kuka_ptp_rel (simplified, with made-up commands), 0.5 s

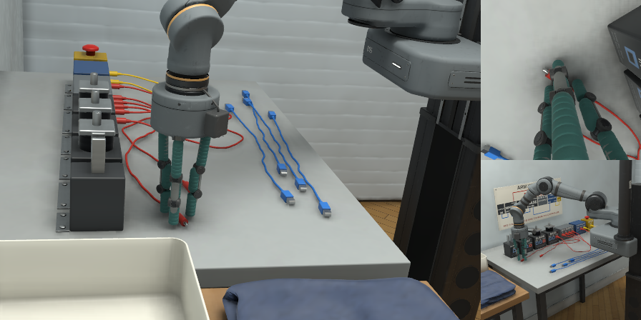R joints -19 -15 64 72 -14 50 -82, 593 305 21, 1 0 -100, 98 21 1, 32. Torso joints 791. Base. Camera 751 1243 495, -24 -90 -37, -97 22 10

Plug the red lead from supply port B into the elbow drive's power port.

PTP_REL {A1 0.03, A2 -0.09, A3 0.54, A4 0.17, A5 0.23, A6 -0.84, A7 0.32}
